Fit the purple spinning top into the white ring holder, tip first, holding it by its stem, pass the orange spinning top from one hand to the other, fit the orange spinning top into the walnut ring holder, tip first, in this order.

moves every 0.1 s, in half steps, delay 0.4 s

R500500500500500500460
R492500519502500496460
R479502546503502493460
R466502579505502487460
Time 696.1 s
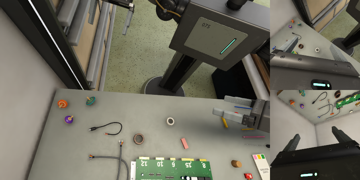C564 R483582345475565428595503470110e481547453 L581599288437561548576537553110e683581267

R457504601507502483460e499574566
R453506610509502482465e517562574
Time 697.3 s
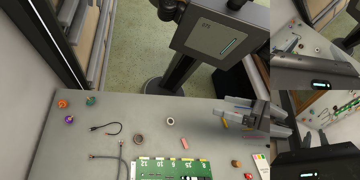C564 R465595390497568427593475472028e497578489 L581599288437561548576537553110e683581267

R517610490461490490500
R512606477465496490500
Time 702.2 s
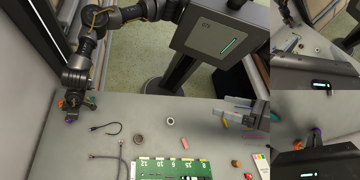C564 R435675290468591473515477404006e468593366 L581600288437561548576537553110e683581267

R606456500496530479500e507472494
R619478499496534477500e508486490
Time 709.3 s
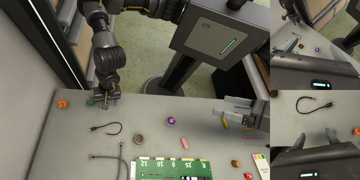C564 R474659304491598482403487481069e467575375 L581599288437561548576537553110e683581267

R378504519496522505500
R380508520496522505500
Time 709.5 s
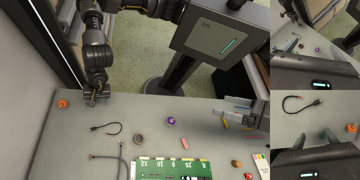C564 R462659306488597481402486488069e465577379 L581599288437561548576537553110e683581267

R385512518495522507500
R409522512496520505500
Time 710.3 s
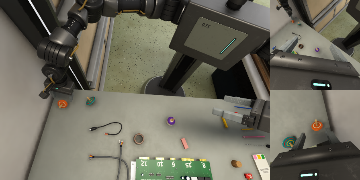C564 R421665312478596481403481517069e463585379 L581600288437561548576537553110e683581267

hold
R496520494
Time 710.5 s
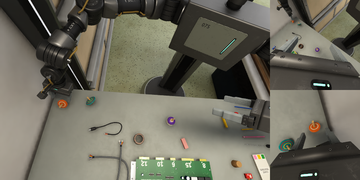C564 R420666312477596481404481518069e463586379 L581600287437561548576537553110e683581267

R493540491
R490550487
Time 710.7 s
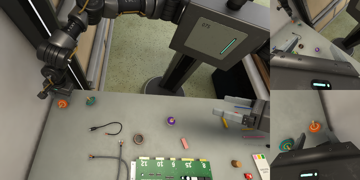C564 R421666312477596481404480518069e463586379 L581599288437561548576537553110e683581267

R489546489e506524481
R491540490e505522483
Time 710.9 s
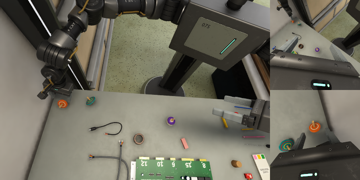C564 R420667312477596481404480518069e463586378 L581599288437561548576537553110e683581267

R492534493e503520486
R494522498e505514489
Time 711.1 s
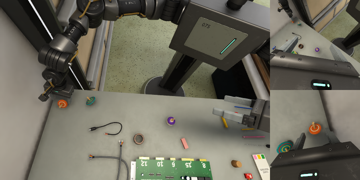C564 R419672311477596481404481518069e464590376 L581599288437561548576537553110e683581267

hold
R500500500
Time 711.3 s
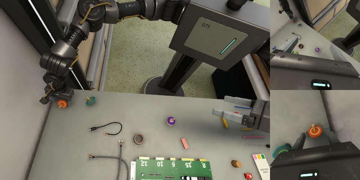C564 R418676310477596481404481518069e465592373 L581599287437561548576537553110e683581267

R500500500498500499460
R500500500498500499460
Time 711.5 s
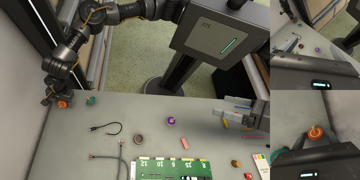C564 R418678309477596481404481518069e465593373 L581600288437561548576537553110e683581267

R500500500500500500460
hold
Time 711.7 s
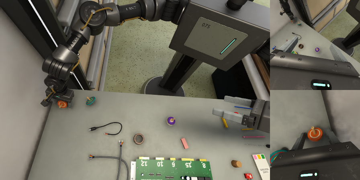C564 R418679309477596481404481518069e465593372 L581600287437561548576537553110e683581267

hold
hold
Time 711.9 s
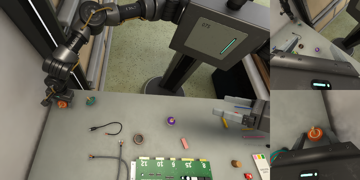C564 R418679309478596481403481518069e465594372 L581599288437561548576537553110e683581267

R500500500500500500460
R500500500500500500490
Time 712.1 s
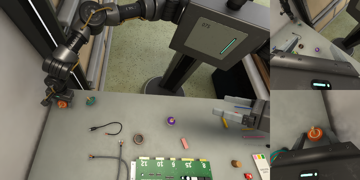C564 R418679309477596481403481518069e465594372 L581599288437561548576537553110e683581267

R500500500500500500490
R500500500500500500490
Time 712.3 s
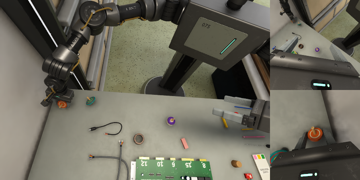C564 R418679309477596481403481518049e465594372 L581600287437561548576537553110e683581267

hold
hold
hold
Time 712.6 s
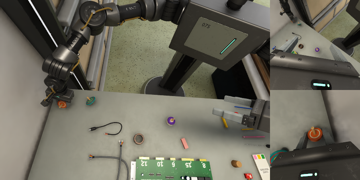C564 R418679309477596481403481518048e465594372 L581599288437561548576537553110e683581267

hold
L495502502504492495460
L488506504508484490460
L481510505512476486460
L477512504516472483460
L472514504516470481460
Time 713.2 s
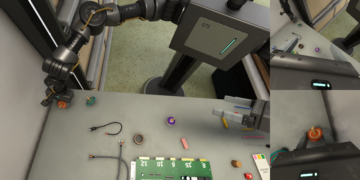C564 R418679309477596481403481518048e465594372 L581600288437561548576537553110e683581267

L471514503518470482460
L469514502518470482500
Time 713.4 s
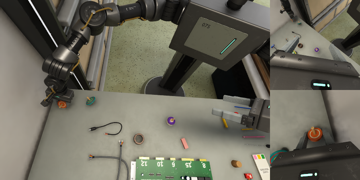C564 R418679309477596481403481518048e465594372 L579600288437562546574532559090e681581267

L467514502520470482500
L465514501520470482500
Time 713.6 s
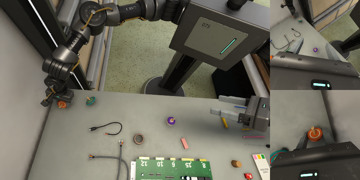C564 R418679309477596481403481518048e465594372 L578601288436563544571526566068e681581266

R502494501 L464514498520470482500
R508468497498496499500 L462516497519470484500
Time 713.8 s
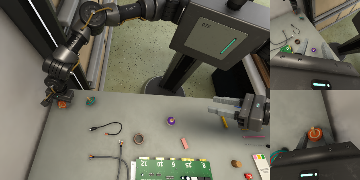C564 R418679309477596481403481518048e465594372 L574603289436565541563515576032e676582266

R518442492494490498500 L460516497519470484500
R550430477491482496500 L458516496519468486500
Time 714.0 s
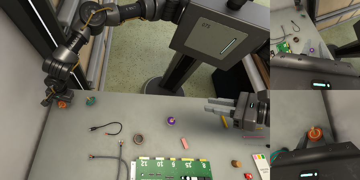C564 R418679309477596481403481518048e465594372 L572604289436566539558508581028e674582266

R583438467487476495500 L459516494519468486500
R607454455485474494500 L455518493519468486500
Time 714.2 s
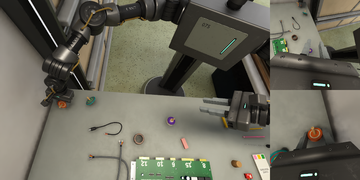C564 R418678309477596481403481518048e465592373 L567606288436567537547496588028e669582265

R614470454486472492500e494480526 L453520489519468486500
R620478450486470492500 L447524487519468486500
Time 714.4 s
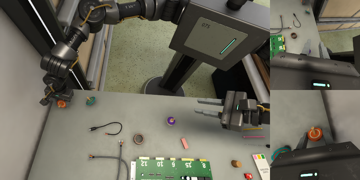C564 R419674308478595479403481515048e464590374 L564607288436568536540490591028e667582265

R620478450486470492500 L445526486520468489500
R622476450483470493500 L443526485519466490500
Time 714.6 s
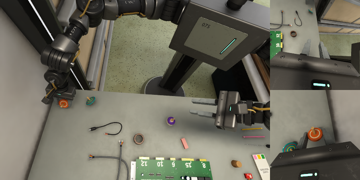C564 R429666304482594472402484507048e463585380 L559609287436569533526480594028e660583266

R619478452483470493500e502496494 L440528482517466490500
R621478452485470494500 L436534478516466492500
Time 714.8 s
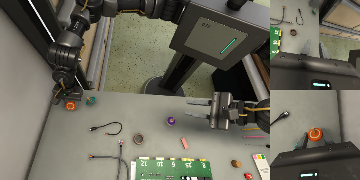C564 R440663300487593466401486498048e462584382 L554611286436570530515473595028e655584266

R620478450486470492500 L429542473514468493496
R622478450486470492500 L419552467509470495500
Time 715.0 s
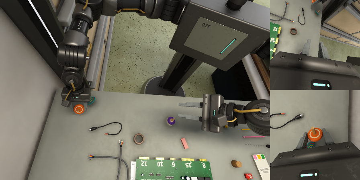C564 R449662296492592462401487491048e462584382 L550613285436571529506467594028e653584266

R619478452484472491500e511500472 L413556460504476495500
R618476453483472493500 L410560461502478494500
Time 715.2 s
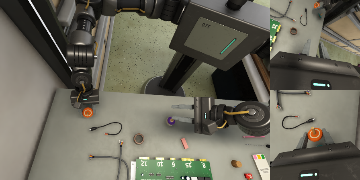C564 R464659290499589455403488479048e463583381 L542617283435572525492460591028e645586268

R612478457485472494500 L417558466502480496500
R597480464487476495500 L432554476501484498500
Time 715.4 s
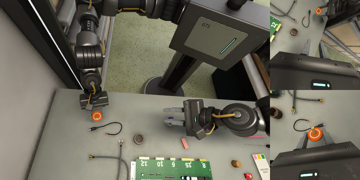C564 R473657287504588452404489472048e463583380 L537620281434572523483457589028e642587269

R577486471491482496500 L448544485498486499500
R544490483494490498500 L471526492498492499500
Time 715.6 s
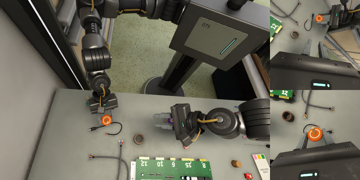C564 R485655282511585448407490464048e464583377 L528626277434573518475455586024e634589271

R518496494
L500500500
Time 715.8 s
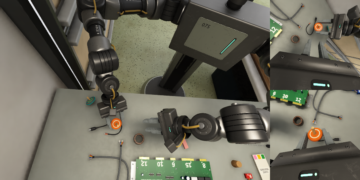C564 R498652277519581445412490454048e467584372 L518633273434574514467455583024e622591276

hold
hold
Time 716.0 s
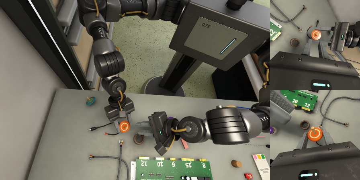C564 R505651274523579444414489449048e468584370 L514637272434574511463455581024e618592278

L488512502502500501500
L477526504503500499500
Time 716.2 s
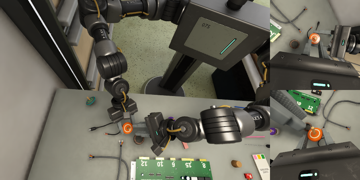C564 R506651274524579444415489449048e468584370 L513638272434574511463455581024e618592279

L470534505
L472530506
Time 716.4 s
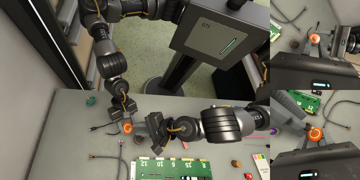C564 R506651274524579444415489449048e467584370 L513638272434574511463455581024e618592278

L476526505
L481524503
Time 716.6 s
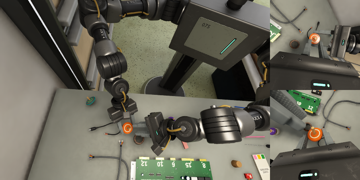C564 R506651274524579444415489449048e467584370 L513638272434574511463455581024e618593279

L486514503
hold
